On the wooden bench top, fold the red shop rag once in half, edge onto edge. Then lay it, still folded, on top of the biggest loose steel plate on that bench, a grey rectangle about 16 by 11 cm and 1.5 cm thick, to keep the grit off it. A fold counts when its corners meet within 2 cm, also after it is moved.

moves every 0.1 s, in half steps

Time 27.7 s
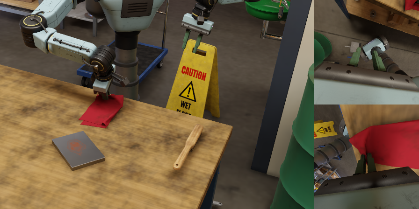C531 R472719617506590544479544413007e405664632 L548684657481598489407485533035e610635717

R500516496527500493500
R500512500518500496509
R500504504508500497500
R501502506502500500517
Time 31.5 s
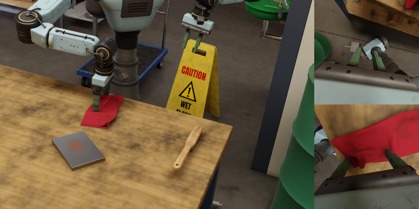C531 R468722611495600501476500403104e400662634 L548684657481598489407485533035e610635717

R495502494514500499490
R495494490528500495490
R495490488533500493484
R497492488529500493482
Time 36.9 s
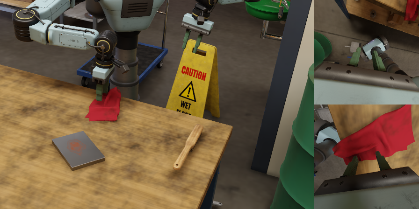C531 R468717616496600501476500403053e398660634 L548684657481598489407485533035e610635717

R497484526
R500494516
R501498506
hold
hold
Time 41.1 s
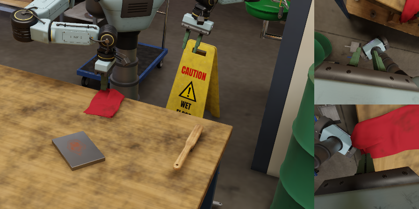C531 R468718632497600501476500403002e396661635 L548684657481598489407485533035e610635717

hold
hold
hold
hold
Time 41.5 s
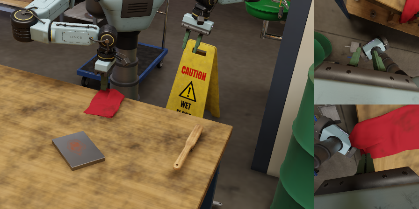C531 R468718632497600501476500403002e396661635 L548684657481598489407485533035e610635717

hold
hold
hold
hold
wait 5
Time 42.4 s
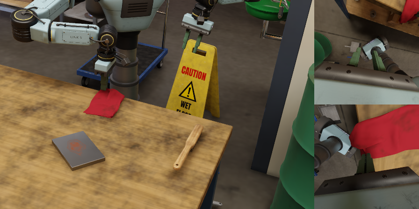C531 R468718632497600501476500403002e396661635 L548684657481598489407485533035e610635717

R500506500
R500510500500500500510
R500510500
R500504500 L498500500
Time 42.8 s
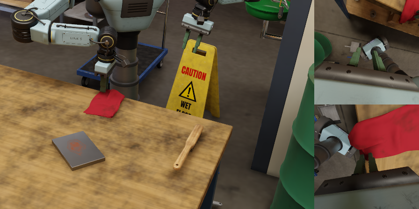C531 R468720632497600501476500403012e396662636 L548684657481598489407485533035e610635717

R500490500 L490504499498498500500
R500474500 L478510498494498501500
R501460494500504500500 L456518498488498501500
R505456485500510500504 L435526497482496500500
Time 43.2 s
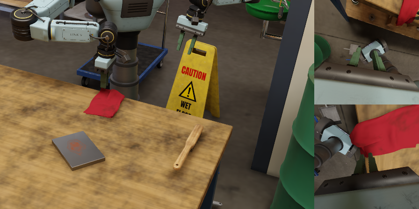C531 R469714631497600501474500403012e396660635 L541687657481597483406487533035e609636715

R507466471498528500500 L415534495478494500500
R512478459498548500504 L401540494474494503500
R515486446498562500500 L393542493472494503500
R518490438498570498500 L393542493470494501500
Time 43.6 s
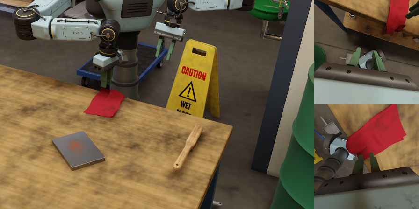C531 R471709621497600501441499419019e399658633 L520695655481591464405492530035e602640703

R520494436498572498500 L393542493470494501500
R520496436498570498503e525496489 L393540493470494503500
R520500438496570498500e527496489 L398542490470494503500
R520504440496570500500e533500489 L408544485470494503500
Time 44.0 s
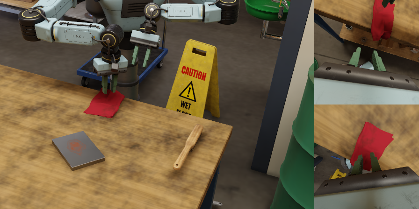C531 R476709608499600501408499460022e405658631 L497704653482581444404497527035e584649688

R520508442498570500500e533506491 L428548479476494502500
R520510444498568498500e535504490 L451548473482496502500
R519514448496562498500 L471552469486498501500
R516514456496554500500 L483552468488498501500e476534496
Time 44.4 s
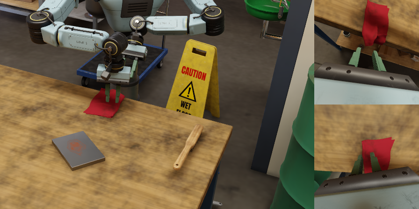C531 R480711596499600500400499508022e412659629 L487715648483573434403499525035e571660682

R511510469498540500500 L491540473492498501500
R506506481498524498500 L496526480
R503502492498510498500 L499512492498500500500
L500504498
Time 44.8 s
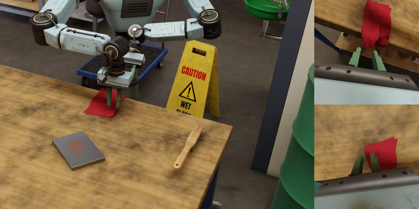C531 R481712592500600500403500524022e415660629 L486720644483571431403500524035e568664682

R500500500500500500500
R500500500
hold
R500506498500500504500 L500502500500500504500
R500512496503500510500 L502504498499502510500
R502522496504500516500 L504506496498506518500
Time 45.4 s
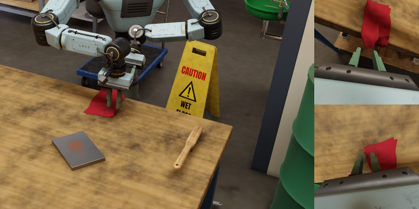C531 R481713592497600501403497524022e417660628 L486720644480570431403497524035e570665683

R501528494504500518500 L505508493499506526500
R502530496503500514500 L503510494499508534500
R500526498503500508500 L503510494498510536503e555530543
R496522500500500504500 L505510493496510537500e551530545
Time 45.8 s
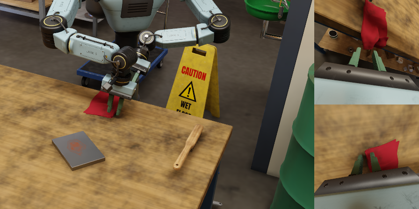C531 R481719591487599504404487524022e424662628 L487722643461562432408476530035e580671691

R496520500 L505510493498508536500
R498512500 L505510493498508536500
R500504500500500500490 L505508493496510539500
R500502500 L507508493496510539500
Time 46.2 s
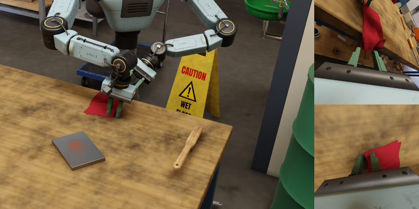C531 R481722591486599503404486523020e424663628 L488724641442547434420453537038e589680702

R500504500500500500480 L507506493498510536500
R500502500 L506506495497510534503
R500498500 L506504495497508530500
L506504497498506522500
